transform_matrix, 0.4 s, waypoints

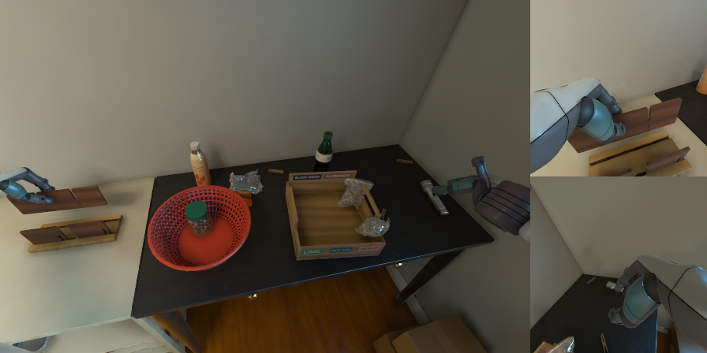R 737 -408 1005, 59 35 -73, 50 -87 -1, 40, tips 21 28 153, 30 88 154, 6 89 154. L 508 829 926, 23 -34 -91, -92 -38 -9, 0, tips 22 -45 153, 30 -66 154, 6 -66 154. Base. Head 12 44. Camera 141 17 1527, 70 15 -69, 21 -98 0
right matrix: 0.634 0.495 0.594 0.737 0.355 -0.869 0.346 -0.408 0.687 -0.009 -0.727 1.005; gripper: 0.040; thumb: 0.021 0.028 0.153; index: 0.030 0.088 0.154; middle: 0.006 0.089 0.154
left matrix: 0.318 -0.920 0.231 0.508 -0.857 -0.383 -0.345 0.829 0.405 -0.088 -0.910 0.926; gripper: 0.000; thumb: 0.022 -0.045 0.153; index: 0.030 -0.066 0.154; middle: 0.006 -0.066 0.154
base: 0.000 0.000 0.000
head: 0.211 0.768

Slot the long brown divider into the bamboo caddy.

right matrix: 0.634 0.495 0.594 0.737 0.355 -0.869 0.345 -0.408 0.687 -0.008 -0.727 1.006; gripper: 0.032; thumb: 0.022 0.032 0.153; index: 0.030 0.085 0.154; middle: 0.006 0.085 0.154
left matrix: 0.271 -0.928 0.255 0.522 -0.858 -0.353 -0.372 0.761 0.436 -0.117 -0.892 0.938; thumb: 0.024 -0.066 0.145; index: 0.029 -0.052 0.149; middle: 0.007 -0.059 0.151
base: 0.000 0.000 0.001
head: 0.208 0.768
